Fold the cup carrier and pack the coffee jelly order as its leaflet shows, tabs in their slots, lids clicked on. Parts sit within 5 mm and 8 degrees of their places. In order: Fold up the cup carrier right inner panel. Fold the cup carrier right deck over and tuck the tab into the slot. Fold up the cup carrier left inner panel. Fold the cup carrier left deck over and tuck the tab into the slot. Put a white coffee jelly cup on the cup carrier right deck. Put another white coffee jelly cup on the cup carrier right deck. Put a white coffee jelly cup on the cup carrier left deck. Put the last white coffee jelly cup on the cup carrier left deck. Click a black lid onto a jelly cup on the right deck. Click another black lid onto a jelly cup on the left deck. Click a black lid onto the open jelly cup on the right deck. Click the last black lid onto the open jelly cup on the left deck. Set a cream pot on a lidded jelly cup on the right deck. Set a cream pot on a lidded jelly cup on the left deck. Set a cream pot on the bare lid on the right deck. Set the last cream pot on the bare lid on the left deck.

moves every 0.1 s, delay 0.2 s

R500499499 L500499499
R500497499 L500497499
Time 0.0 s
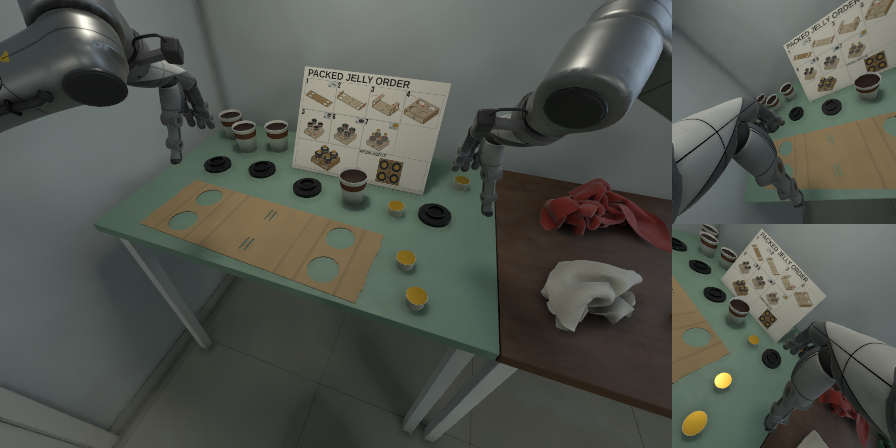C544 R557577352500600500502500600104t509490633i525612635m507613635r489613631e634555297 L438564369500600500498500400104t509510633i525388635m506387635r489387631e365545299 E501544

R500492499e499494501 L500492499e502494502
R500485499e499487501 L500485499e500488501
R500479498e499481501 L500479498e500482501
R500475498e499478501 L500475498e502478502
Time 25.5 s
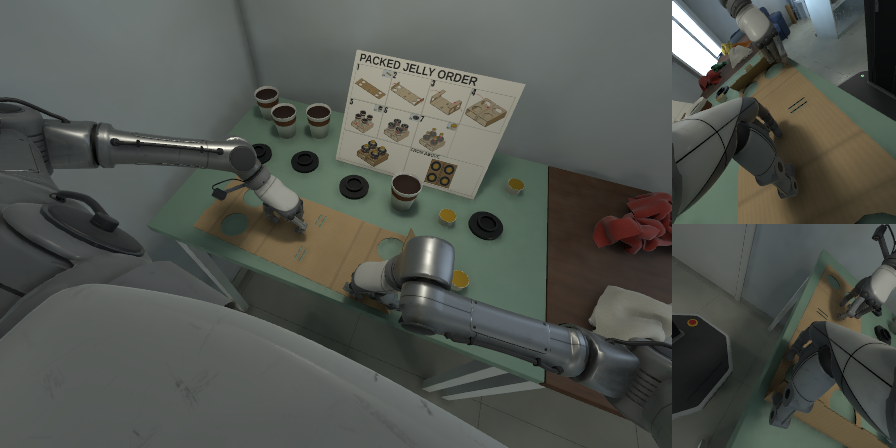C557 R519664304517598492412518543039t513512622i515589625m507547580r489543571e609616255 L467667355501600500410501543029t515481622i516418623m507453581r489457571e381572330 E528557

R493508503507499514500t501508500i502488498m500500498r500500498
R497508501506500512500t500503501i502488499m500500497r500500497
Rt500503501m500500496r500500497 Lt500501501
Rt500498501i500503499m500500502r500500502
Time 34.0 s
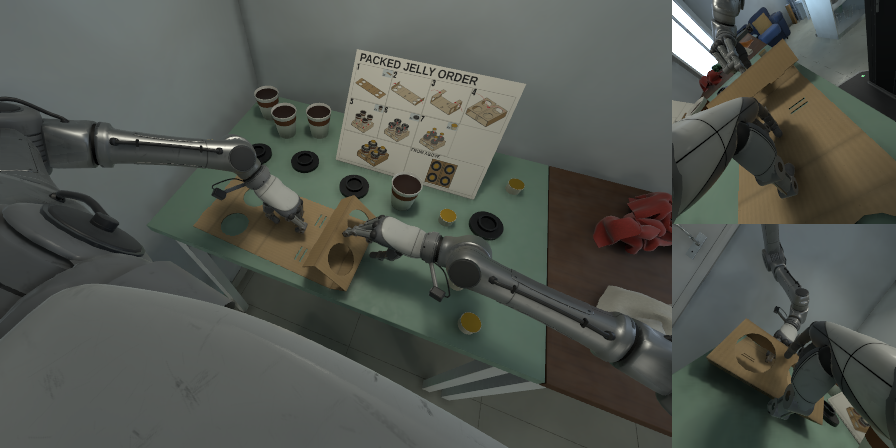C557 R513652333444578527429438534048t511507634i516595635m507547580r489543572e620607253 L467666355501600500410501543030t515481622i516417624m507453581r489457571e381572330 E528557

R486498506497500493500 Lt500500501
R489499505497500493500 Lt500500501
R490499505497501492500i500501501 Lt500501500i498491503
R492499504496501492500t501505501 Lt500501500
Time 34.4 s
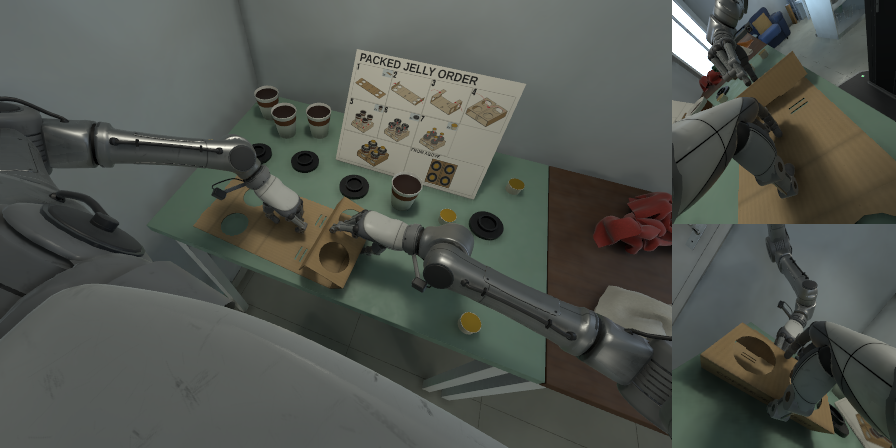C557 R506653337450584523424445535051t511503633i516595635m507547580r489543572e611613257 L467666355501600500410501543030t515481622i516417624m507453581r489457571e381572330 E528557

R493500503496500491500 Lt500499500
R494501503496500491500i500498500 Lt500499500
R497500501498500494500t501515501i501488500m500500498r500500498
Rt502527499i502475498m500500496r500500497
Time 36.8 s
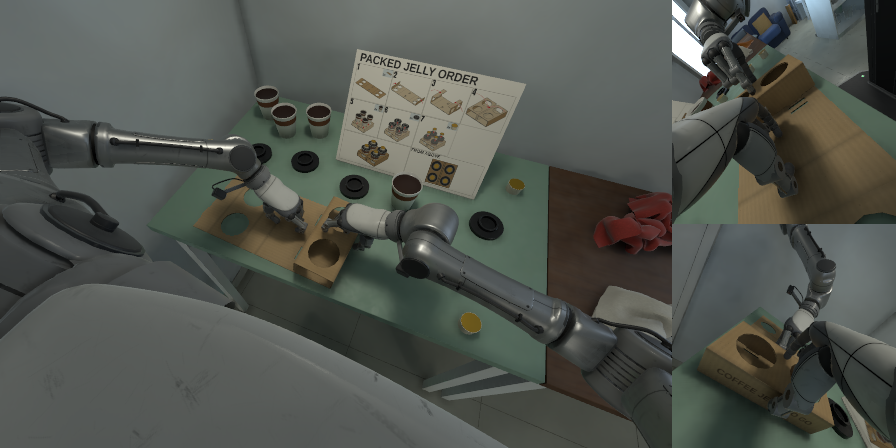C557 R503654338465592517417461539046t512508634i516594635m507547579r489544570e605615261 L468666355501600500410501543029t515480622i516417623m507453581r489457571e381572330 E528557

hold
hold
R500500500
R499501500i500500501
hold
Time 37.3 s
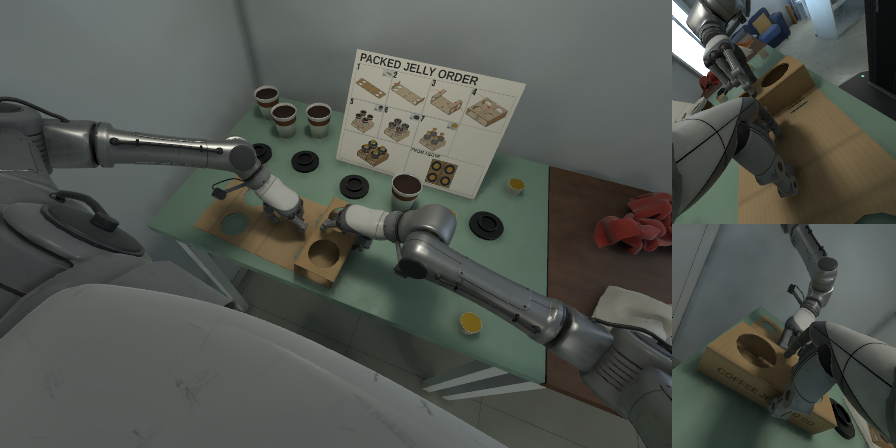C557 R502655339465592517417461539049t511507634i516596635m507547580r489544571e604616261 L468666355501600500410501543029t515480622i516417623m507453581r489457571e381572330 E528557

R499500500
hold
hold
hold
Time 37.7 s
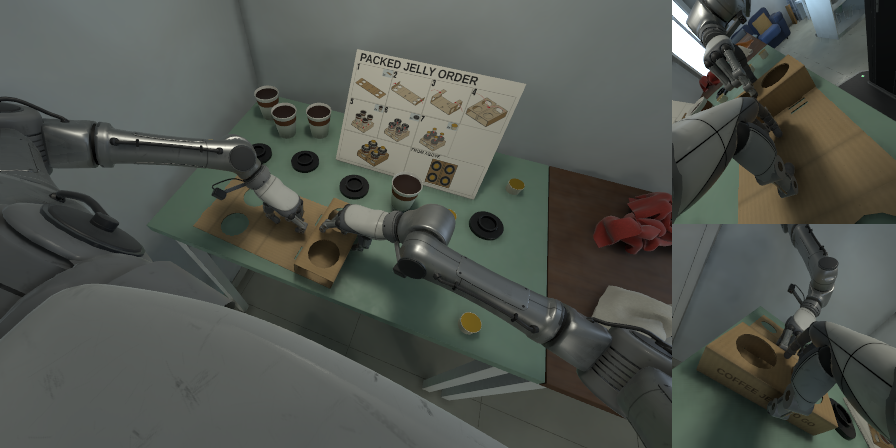C557 R502655339465592517417461539050t511506634i516596636m507547580r489544571e604616261 L467666355501600500410501543029t515480622i516417623m507453581r489457571e381572330 E528557

R499501500 Lt500499500
R499502500t500501500i499499499
R499503500 Lt500499500
R500503500t500502500 Lt500500501
hold
Ri500499500
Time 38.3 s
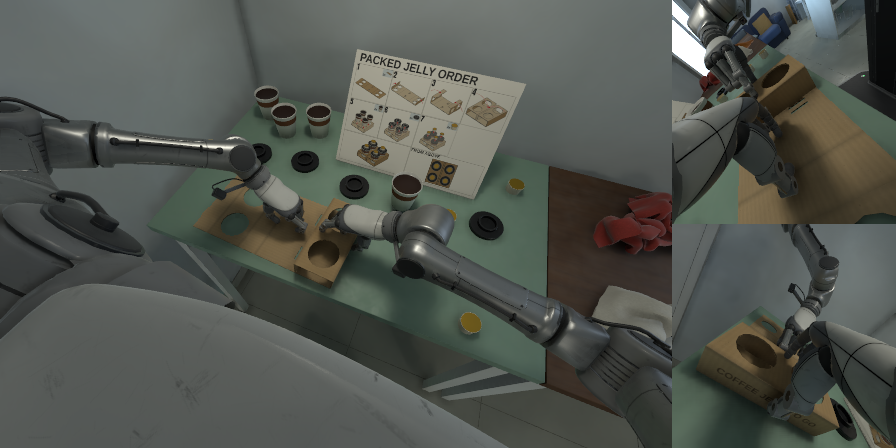C557 R501655339465592517417461539050t511505634i516596635m507547580r489544571e603616261 L468666355501600500410501543029t515480622i516417623m507453581r489457571e381572330 E528557

hold
R500501500t500503500
R500499500 Lt500499500
R500497500i501498501
R500496500
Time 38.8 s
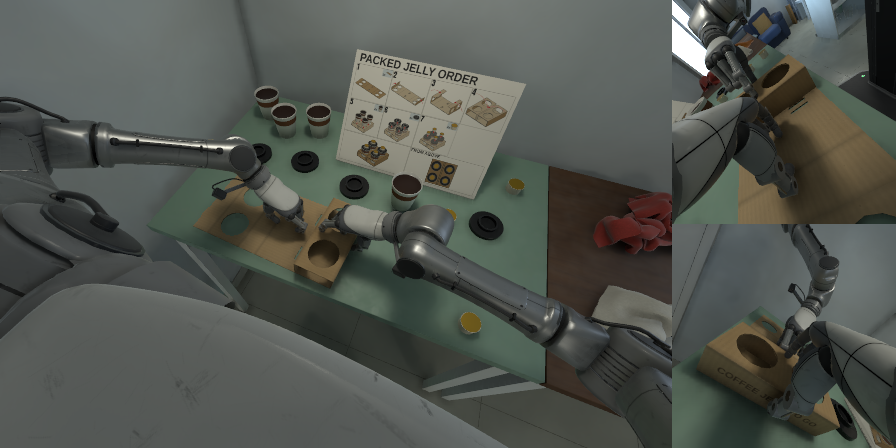C557 R501656339465592517417461539050t511506634i516596635m507547580r489544571e603616261 L468666355501600500410501543029t515480622i516417623m507453581r489457571e381572330 E528557

hold
hold
Ri500499500
Rt501504501
hold
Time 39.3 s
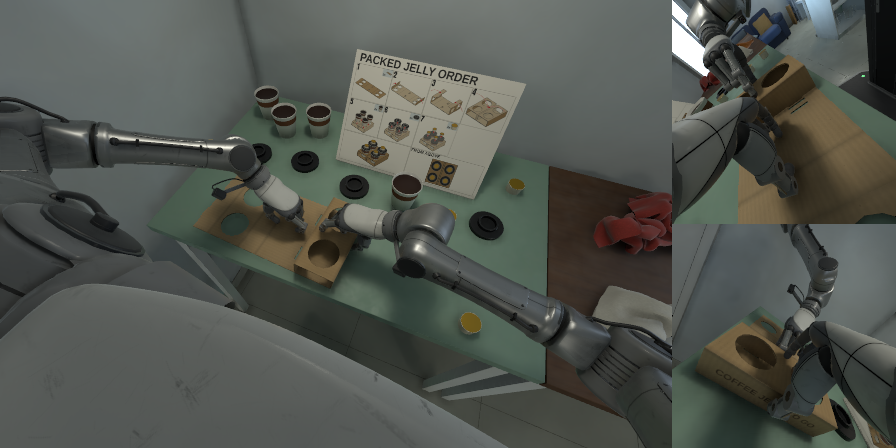C557 R501655339465592517417461539050t511505634i516595636m507547580r489544571e603616261 L468666355501600500410501543029t515480622i516417623m507453581r489457571e381572329 E528557

hold
Rt501505500
R500501500
R500502500
R499503500t501505500
R499503499i500499500
Li499493502
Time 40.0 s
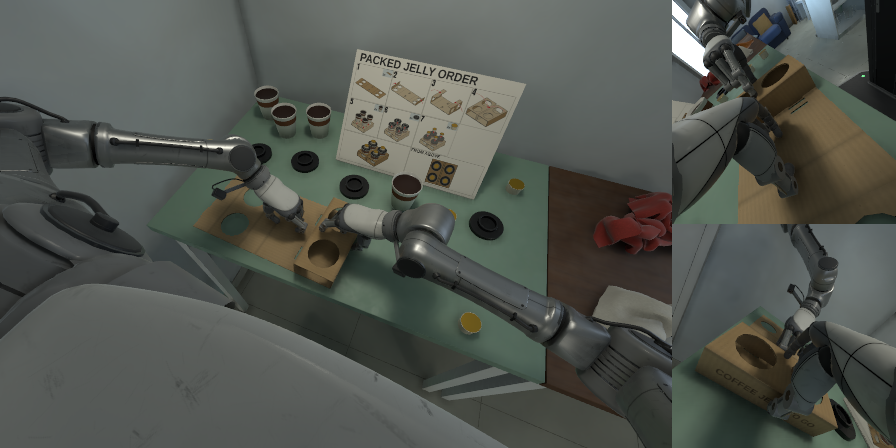C557 R501655339465592517417461539049t511506634i516595636m507547580r489544571e603616261 L468666355501600500410501543029t515480622i516417623m507453581r489457571e381572330 E528557

R500502500t501505500
hold
R500501499
R500499499
R500497499
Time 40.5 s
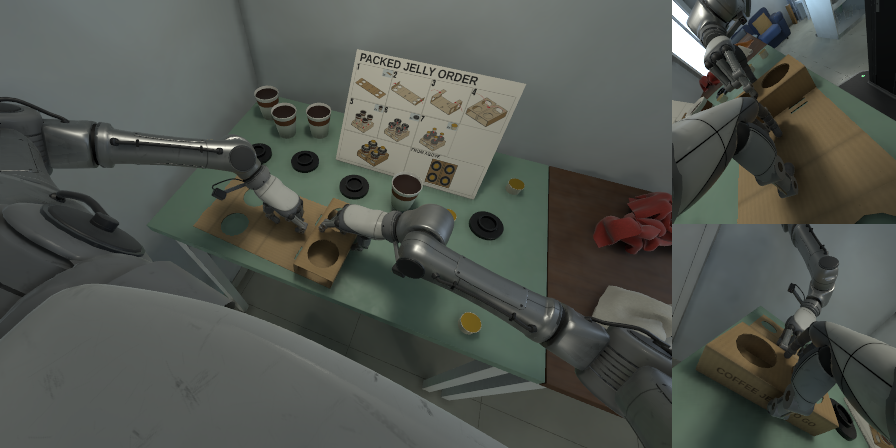C557 R501655339465592517417461539049t511507634i516596635m507547580r489544571e603616261 L467666355501600500410501543029t515480622i516417623m507453581r489457571e381572330 E528557

R501496499i500498500 Li498494503
hold
R501498499
Ri500498500 Lt500499501
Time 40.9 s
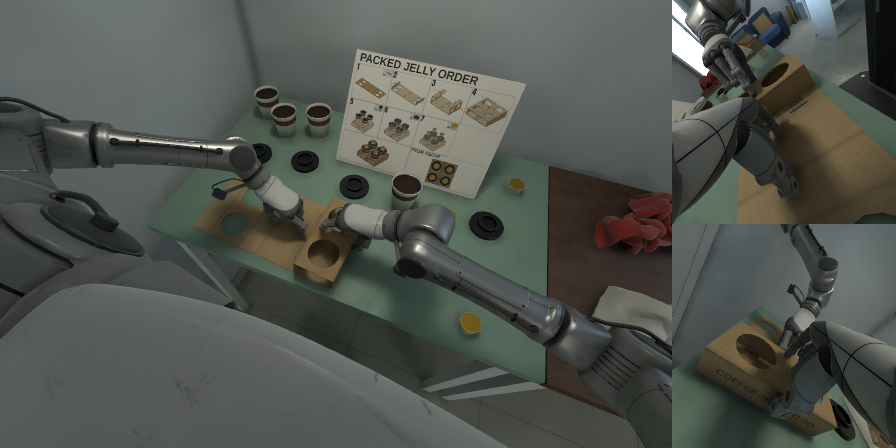C557 R502654339465592517417461539049t511507634i516596635m507547580r489544571e604616261 L467666354501600500410501543029t515480622i516417623m507453581r489457571e381572329 E528557

hold
Li498494504
hold
R500501500t501504501 Lt500499501
R500502500
R500504500
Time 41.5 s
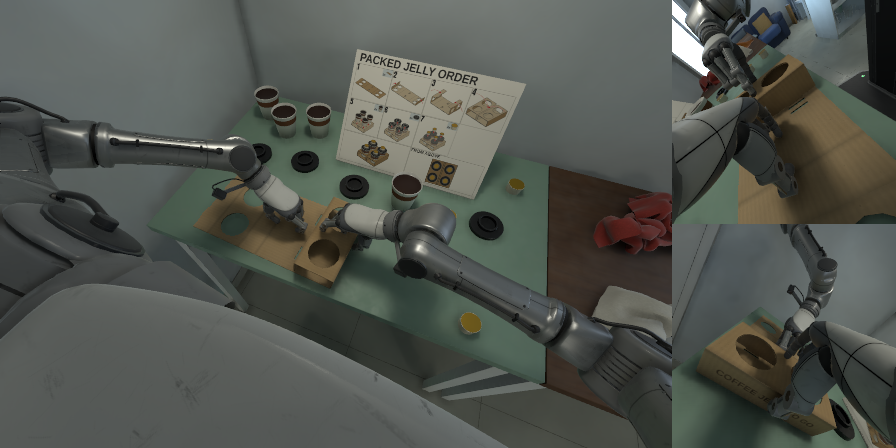C557 R502654339465592517417461539048t511507634i516595635m507547580r489544571e604616261 L468666355501600500410501543029t515481622i516418624m507453581r489457571e381572330 E528557

R500506500
hold
hold
R500500500
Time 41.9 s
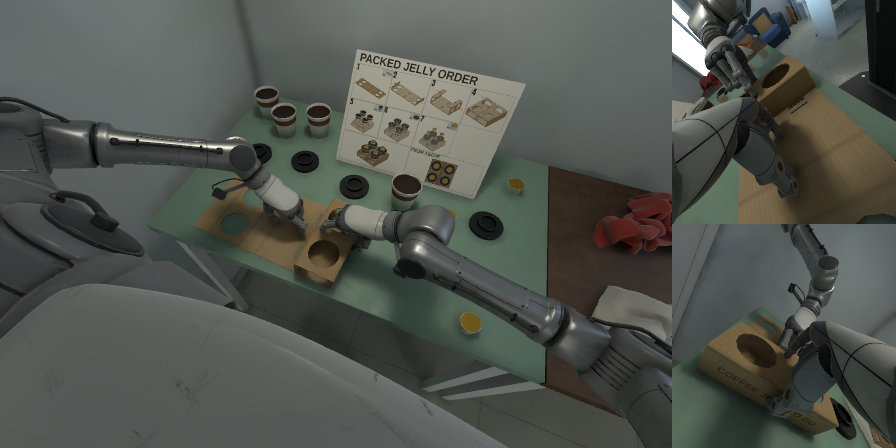C557 R502655339465592517417461539048t511507634i516596635m507547580r489544571e604616261 L468666355501600500409501543029t515480622i516418624m507453581r489457571e381572330 E528557

R499498500t501502500
R499497500
R499497500
Li499493503
Rt501504499
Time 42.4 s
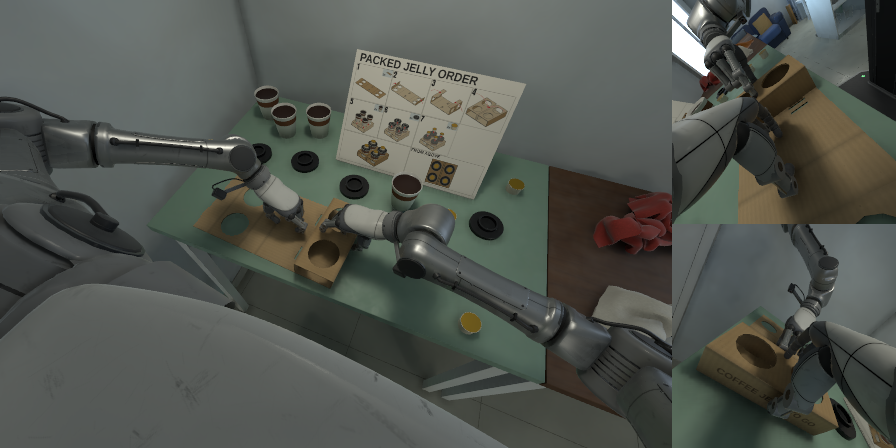C557 R502655339465592517417461539048t511506634i516595635m507547580r489544571e604616261 L468666355501600500409501543029t515480622i516418624m507453581r489457571e381572330 E528557

hold
Li499493502
hold
R499500500i500500501
Rt501505501 Lt500500501
R499502500
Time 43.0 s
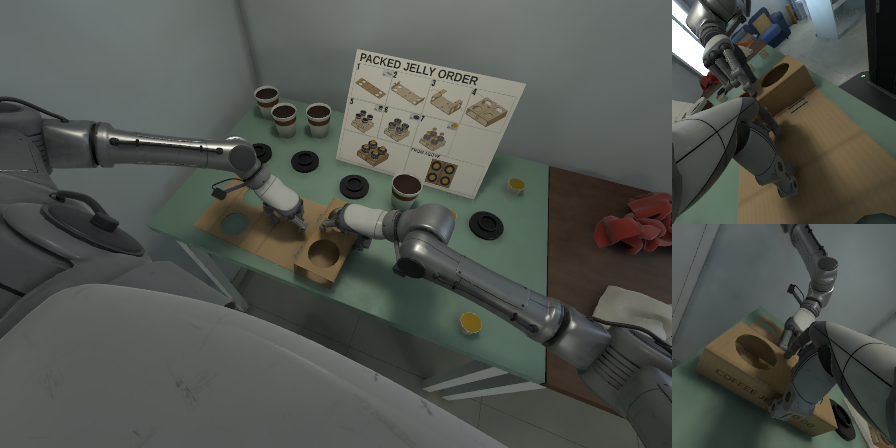C557 R501655339465592517417461539049t511506633i516594635m507547580r489544571e603616261 L467666355501600500409501542029t515480622i516417623m507453581r489457571e381572329 E528557

R499503500i500501500
hold
hold
R500504500i500500499 Li498494503
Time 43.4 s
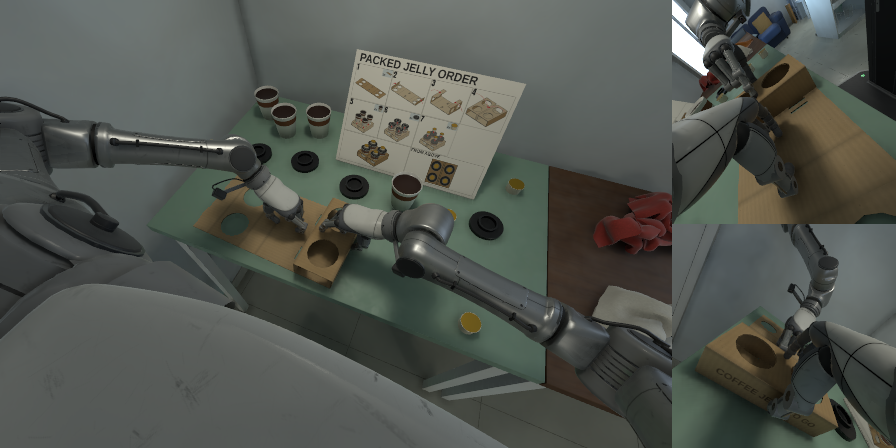C557 R501655339465592517417461539049t511506634i516595636m507547580r489544571e603616262 L467666355501600500409501542029t515480622i516417623m507453581r489457571e381572330 E528557

R499506500
R499507499
R500507499
R500506500
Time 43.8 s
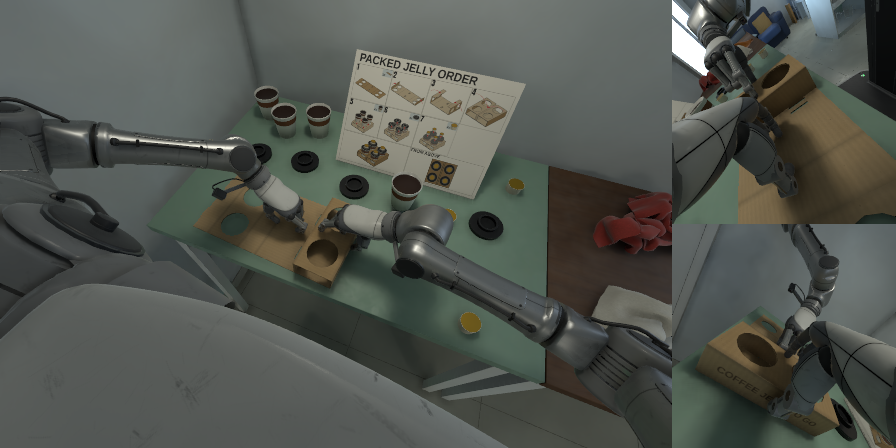C557 R501656339464592518417460539049t511507634i516598635m507547580r489544571e603616262 L467666355501600500409501543029t515480622i516417623m507453581r489457571e381572330 E528557

Ri500495501
Ri500494501
Ri500493501
Ri500492501
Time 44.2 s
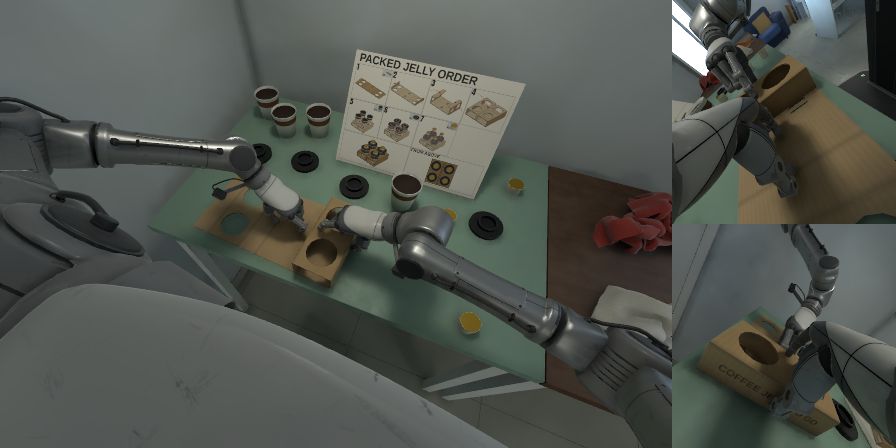C557 R501656339464591518417460539049t512508634i516600635m507547580r489544571e603616261 L467666355501600500409501543029t515480622i516417623m507453581r489457571e381572330 E528557

R500504500i501491501 Lt500501500
R500500499
R501496499t500503500i501490501
R502495499i501491501 Lt500500501
R502496499
R502498499
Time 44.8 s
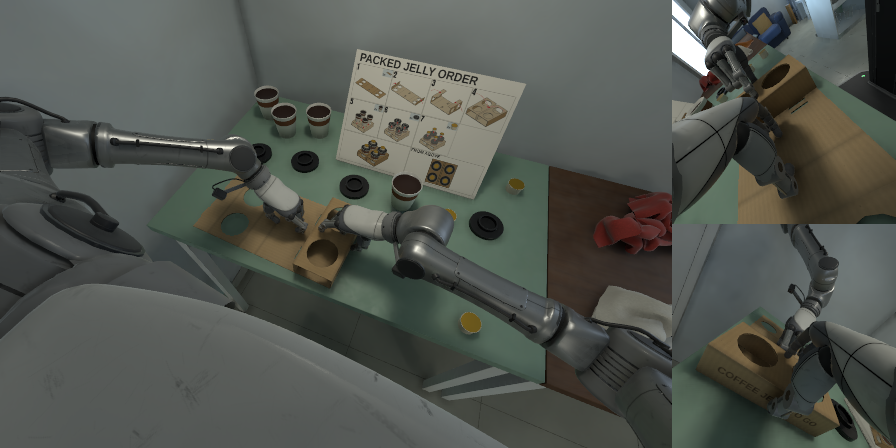C557 R501655339464592518417460539048t511506634i516595635m507547580r489544571e603616261 L468666355501600500409501543029t515481622i516418623m507453581r489457571e381572330 E528557

R501499499i500498500
Ri500499500
Ri500501500
hold
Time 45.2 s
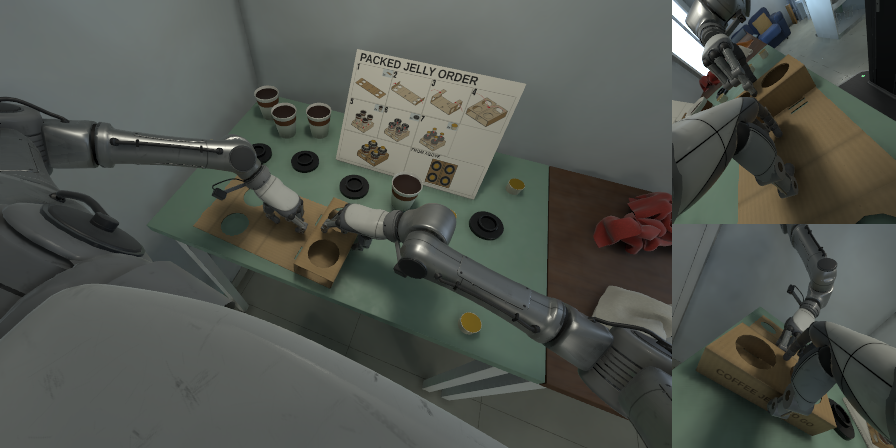C557 R502654339465592517417461539046t511507634i516591636m507547580r489544571e604615261 L468666355501600500409501543029t515481622i516418623m507453581r489457571e381572329 E528557

Ri500502500
R500500500i500502500
R500502500i500503499
R500503500t500502500 Li498494504
Ri500502499
Ri500502500
R499501499
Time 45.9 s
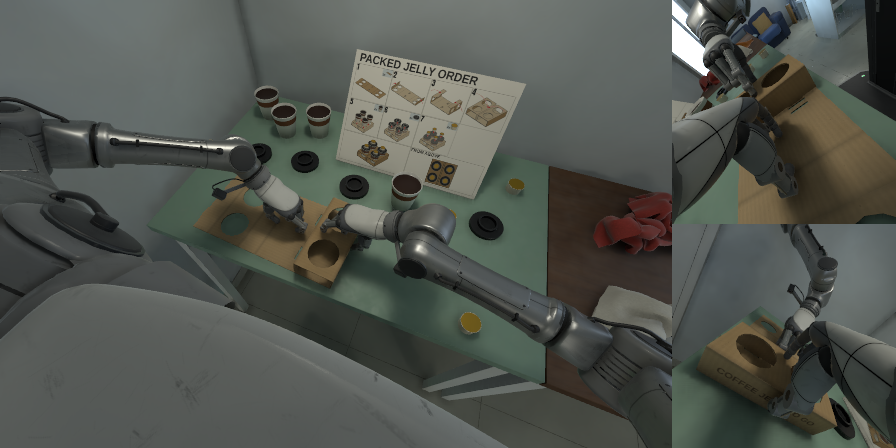C557 R502655339465592517417461539047t512508634i516594635m507547580r489544571e604615261 L468666355501600500409501542029t515481622i516418623m507453581r489457571e381572330 E528557

Li498493503
R500500499
R501498500
R501496499 Lt500499501i498492503
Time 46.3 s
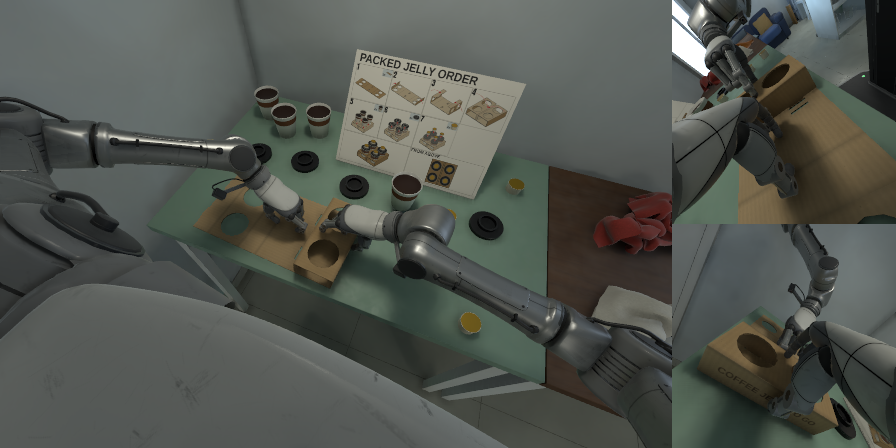C557 R502655339465592517417461539048t512508634i516596635m507547580r489544571e604616261 L468666355501600500409501542029t515481622i516418624m507453581r489457571e381572330 E528557

R501496499t500501500i500499501
R502498499
hold
Li499493502
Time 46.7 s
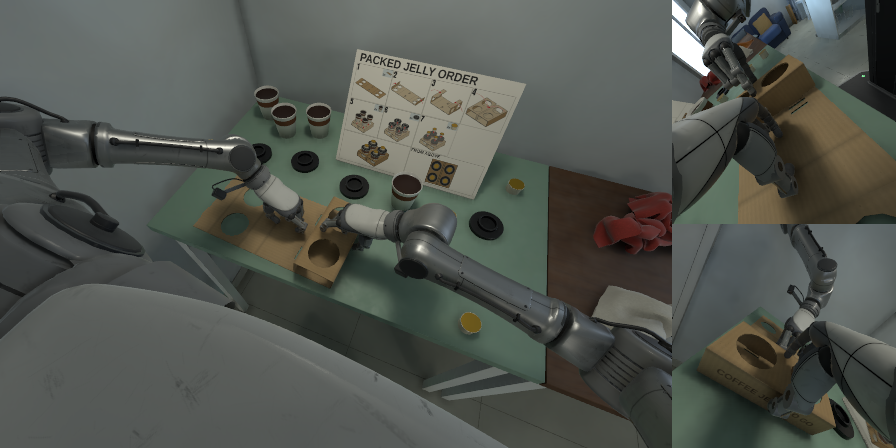C557 R502654338465592517417461539048t512508634i516596636m507547580r489544571e605615261 L468666355501600500410501543029t515480622i516418624m507453581r489457571e381572330 E528557

Rt500499500
Lt500500501
Ri500498500 Lt500501500
R499501500i500498499
R498502501
R498502500
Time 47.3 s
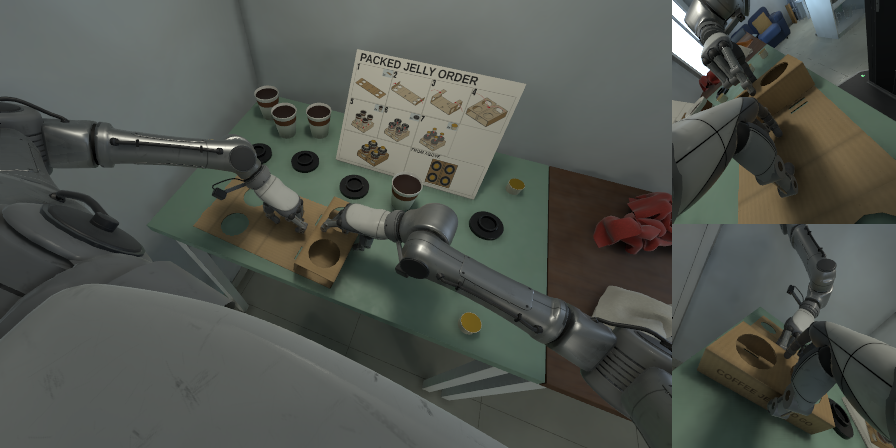C557 R502654338465592517417461539048t511507634i516595636m507547580r489544571e605615261 L468666355501600500410501543029t515480622i516417623m507453581r489457571e381572330 E528557

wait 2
Lt500500501
Ri500501500
R499500500
Ri500501501
R499500500
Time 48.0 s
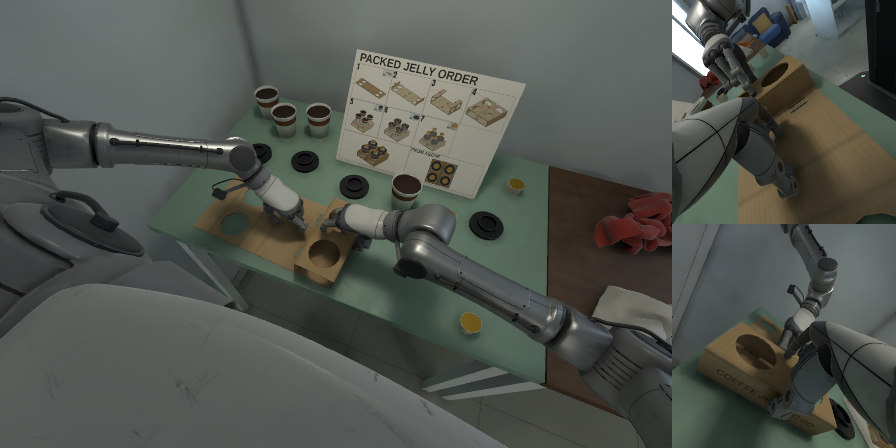C557 R502654339465592517417461539049t511506634i516594635m507547580r489544571e604615261 L468666355501600500409501542029t515480622i516417623m507453581r489457571e381572329 E528557

Li498493503
hold
Rt500502501
Rt500503501
R499500500
R498500501 Li498493504
Rt501504500
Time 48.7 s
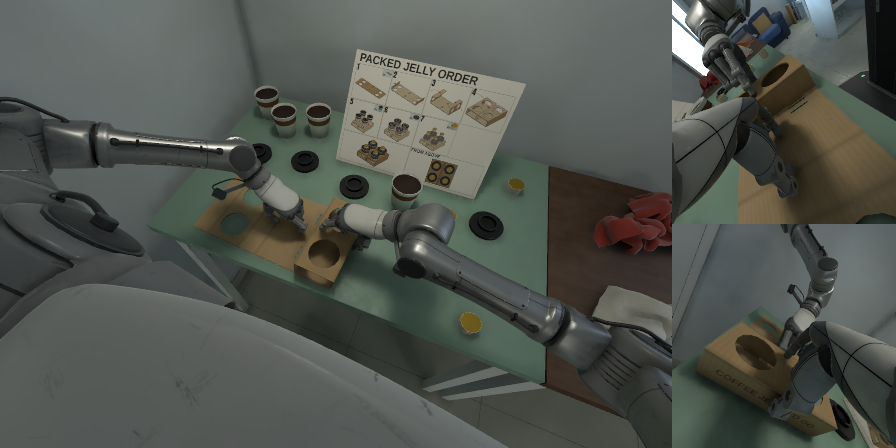C557 R501654339465592517417461539050t511505634i516595636m507547580r489544571e603616261 L467666355501600500410501543029t515480622i516417623m507453581r489457571e381572330 E528557

hold
Ri501500499 Lt500499501
Rt501505500
Ri500500499
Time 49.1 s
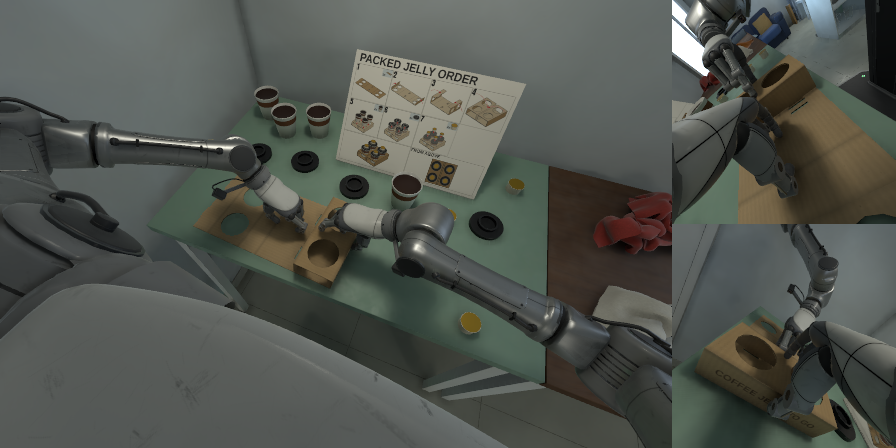C557 R501655339465592517417461539050t511505634i516595635m507547580r489544571e603616262 L468666355501600500409501542029t515481622i516418624m507453581r489457571e381572330 E528557

R499500500
R498501500
R498502500
R499503500t501506500i500499501
R499503500 Li499493502
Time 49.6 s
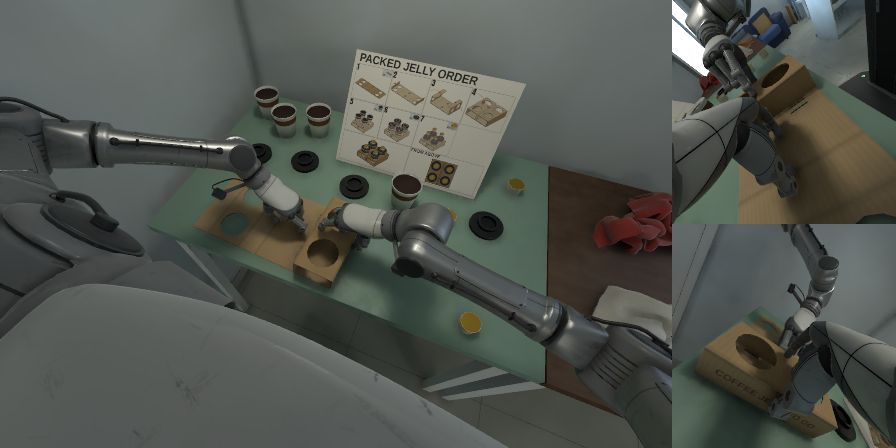C557 R501655339465592517417461539050t511505634i516596635m507547580r489544571e603616262 L467666355501600500410501543029t515480622i516418624m507453581r489457571e381572330 E528557

hold
hold
Ri500498500
hold
R500503500i500497500
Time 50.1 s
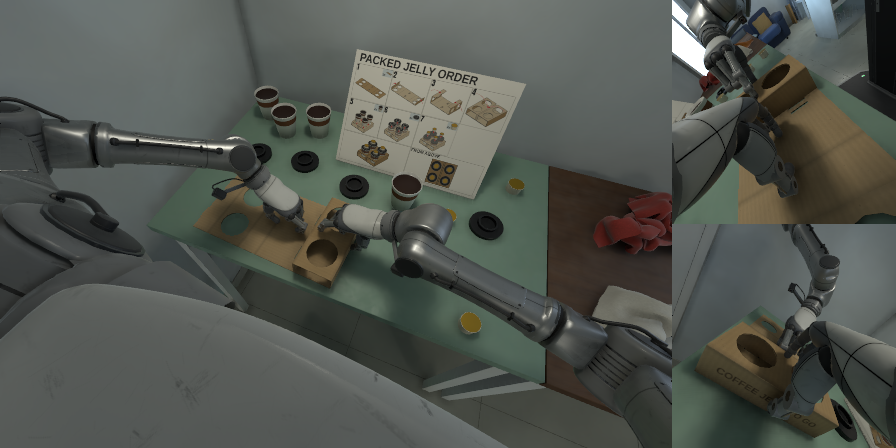C557 R501655339465592517417461539049t511506634i516597635m507547580r489544571e603616262 L467666355501600500409501543029t515480622i516417623m507453581r489457571e381572330 E528557

R500505500t501506500 Lt500501500
R499506500
R499506499
hold
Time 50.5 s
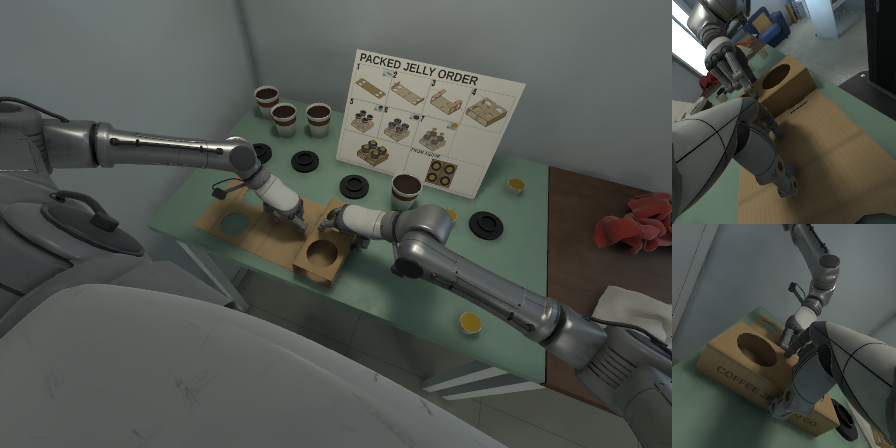C557 R501656339465592517417461539049t511507634i516597635m507547580r489544571e603616262 L467666355501600500410501543029t515480622i516417623m507453581r489457571e381572330 E528557

R499505500i501495501 Lt500500501
Li498493503
Ri501494501
R499504500t501504501
R500500499i501493501
R501496499 L499506498t500499501i498493504
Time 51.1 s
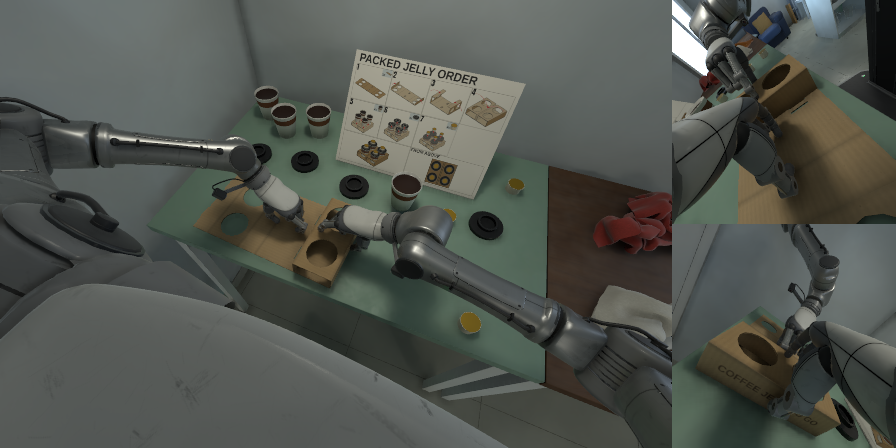C557 R501656340464592518417460539049t512507633i516597635m507547580r489544571e603616262 L467666355501600500409501542029t515481622i516418623m507453581r489457571e381572330 E528557

R501492499 L499498498
R501490499499500499500i500495500 L499490499
R498488499497500495500i500500499 L494486501500500499500t500501500
R497488500496500490500t500500499i499504499 L487485504499500498500i501502498
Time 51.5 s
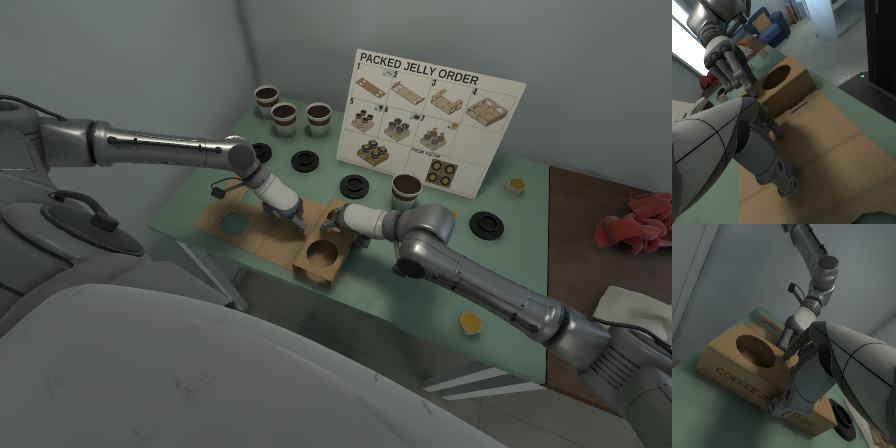C557 R501654339465592517417461540045t512508634i517591636m507547580r489544571e604616261 L467665354501600500409501542030t515480623i515414626m507453581r489457571e381571329 E528557

R495490501495500488500t499497500 L481490506498500496500i501506497
R494493501494500487500 L479495509498500495500i501506497
R495494501494500487500 L478497510497500494500
R495494501494500488500t500499500i500501500 L478497510497500494500
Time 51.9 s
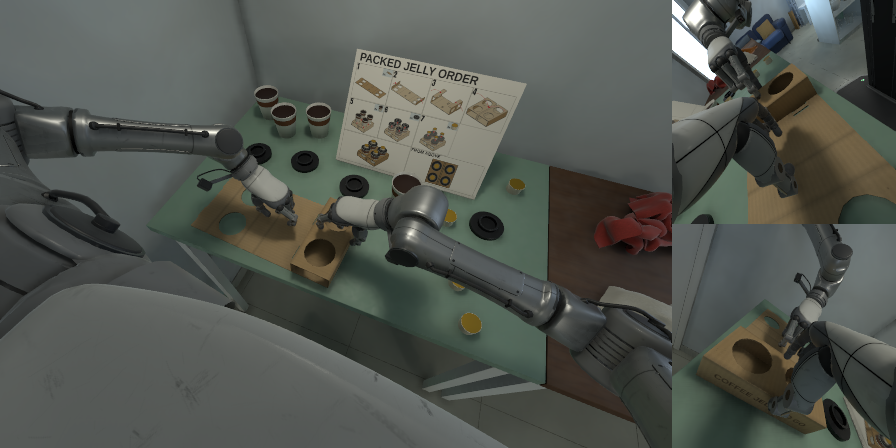C557 R500650339481598509412479542047t512508634i516594635m507547580r489544571e600610270 L460660357506600498410507542030t515481623i516416624m507453581r489457571e377566326 E528557

R495496501495500489500 L477497509497500494500
R495497501496500490500 L477497509497500494500e499503498
R494497501496500491500 L476497510496500493500e501505500
R493498503496500491500 L476497510496501493500
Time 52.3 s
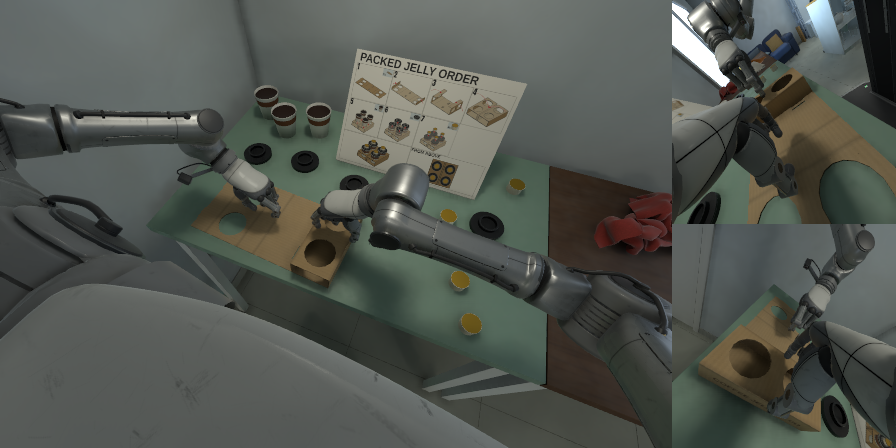C557 R498649340497600502410497543048t511507634i516595635m507547580r489544571e595604279 L451659361516598493411517542030t514481623i516417624m507453581r489457571e375565323 E528557

R487498505496500491500 L474498511497501493500
R483499507496500491500 L473499512497500494500
R486502505496500491500 L480504508497500496500
R492506502496500491500 L491509503
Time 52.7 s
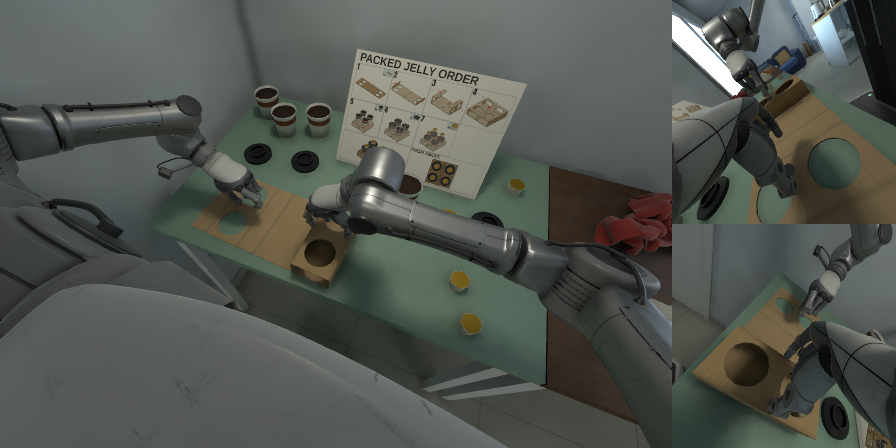C557 R495648341509599496410510543048t511507634i516595635m507547580r489544571e589599285 L441658366526596489413528542030t514481623i516417624m507453581r489457571e375567322 E528557

R497509501497500492500 L498507500
R500510500497500494500
R503506498499500497500
R505502496500500499500
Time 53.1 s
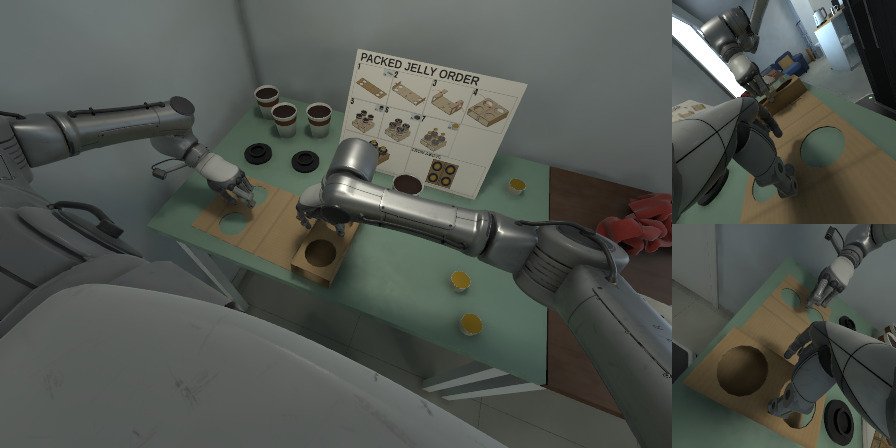C557 R492652343522597490412524542048t511507634i516595635m507547580r489544571e579595292 L437661368528595487414531541030t514481623i516417624m507453581r489457571e377572322 E528557

R509500494
R513500492
R520499489
R526499487
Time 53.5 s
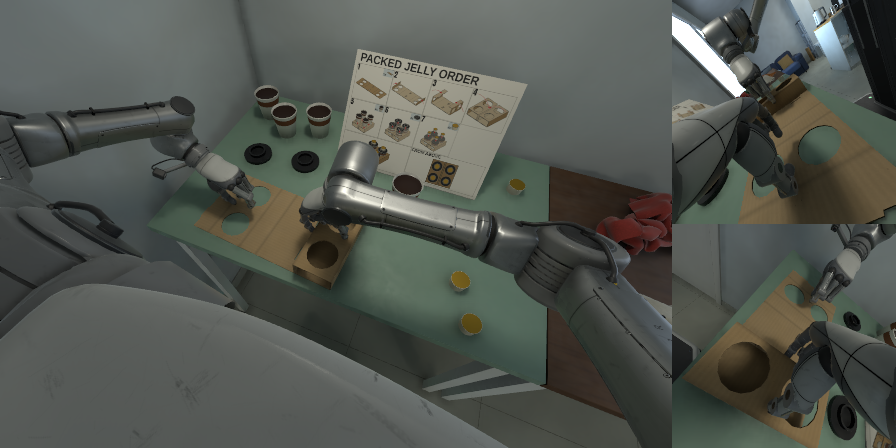C557 R495653341523597489413526542049t511507634i516596635m507547580r489544571e580595292 L437661368528595487414531541030t514481623i516417624m507453581r489457571e377572322 E528557

R529499486
R528500485
R521500488
R514499492
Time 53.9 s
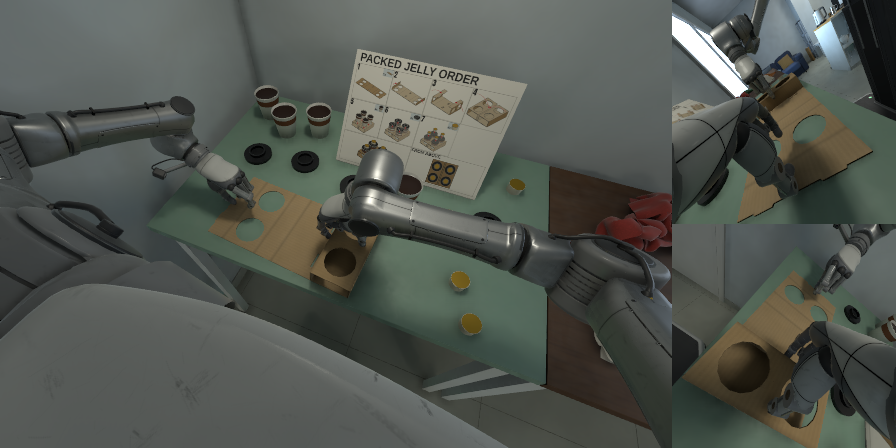C557 R507653335523597489413525542049t511507634i516596635m507547580r489544571e593596286 L437661368528595487414531541030t514481623i516417624m507453581r489457571e376572322 E528557

R508499495
R504499497
R500498499501500501500
R498495500502500503500
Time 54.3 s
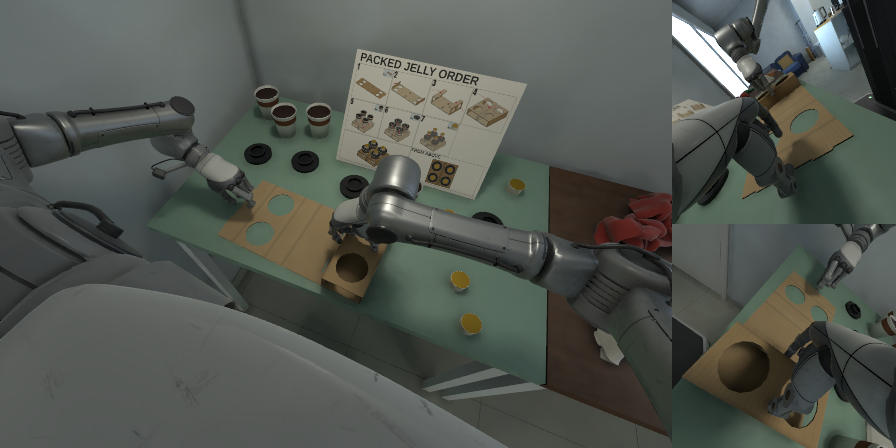C557 R511653333523597489413526542049t511507634i516596635m507547580r489544571e597596284 L437661368528595487414531541030t514481623i516417624m507453581r489457571e376572322 E528557

R499492499502500505500
R501490498503500506500
R506489497504500508500
R510490495505500510500
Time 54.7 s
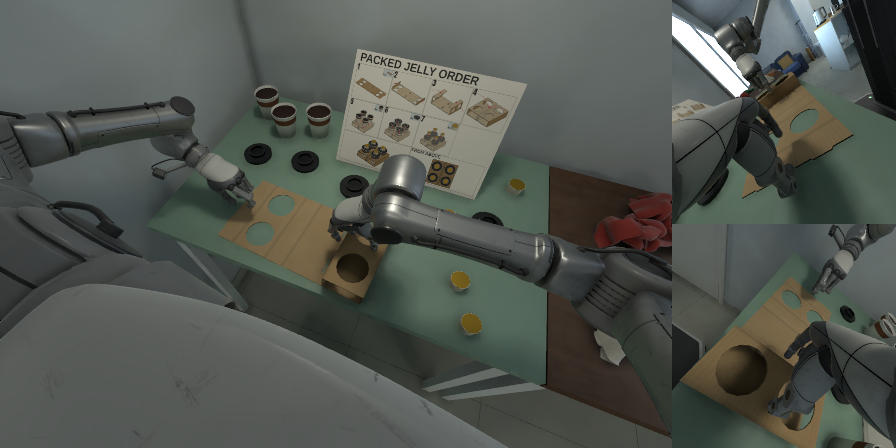C557 R511650334517598492411519542049t511507634i516596635m507547580r489544571e599597281 L437661368528595487414531541030t514481623i516417624m507453581r489457571e376572322 E528557

R513495492506500513500
R515500491506500515500
R514503492506500513500
R512505493506500511500
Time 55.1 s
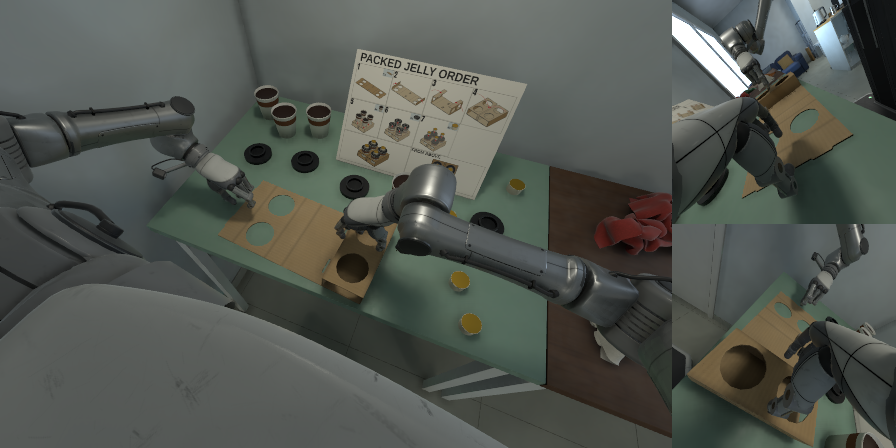C557 R514648332502600500410502543049t511507634i516596635m507547580r489544571e607601274 L437661368528595487414531541030t514481623i516417624m507453581r489457571e376572322 E528557

R511506493505500510500
R511505493504500509500
R507503495503500506500
hold
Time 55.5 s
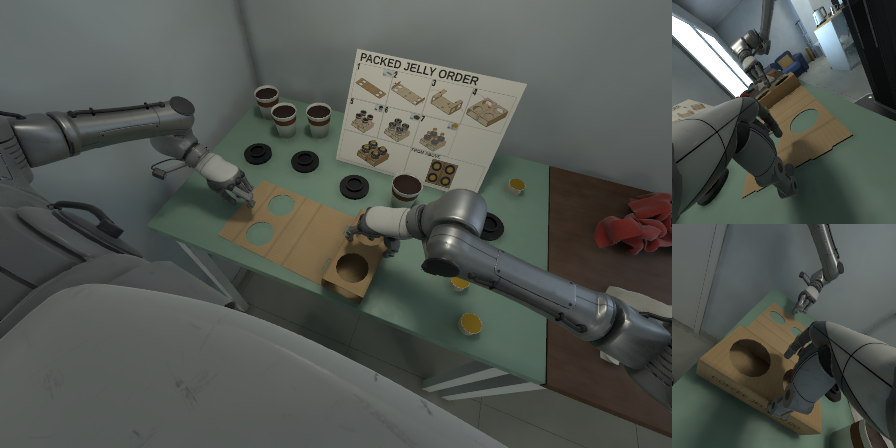C557 R519650330484598508411482542049t511507634i516596635m507547580r489544571e616607258 L437661368528595487414531541030t514481623i516417624m507453581r489457571e376572322 E528557

hold
hold
hold
L501498498
